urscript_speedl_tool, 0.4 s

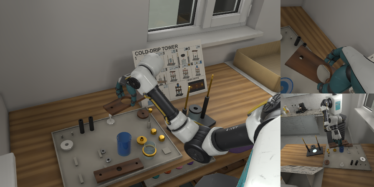R -33 601 771, 0 100 1, -67 -1 74, 54, tips 15 12 124, 24 81 125, 6 81 125, -10 42 56, -22 42 51. Base. Camera 825, 2 60 80, 100 -4 0

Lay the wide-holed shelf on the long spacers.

speedl(in_tool([-0.101, -0.066, -0.157, 0.00, 0.01, -0.37]), a=5)
rq_move(149)
set_thumb([0.000, 0.000, 0.000])
set_index([0.000, 0.000, 0.000])
set_middle([0.000, 0.000, 0.000])
set_ring([0.000, 0.000, 0.000])
set_little([0.000, 0.000, 0.000])
set_base([0.000, 0.000, 0.000])
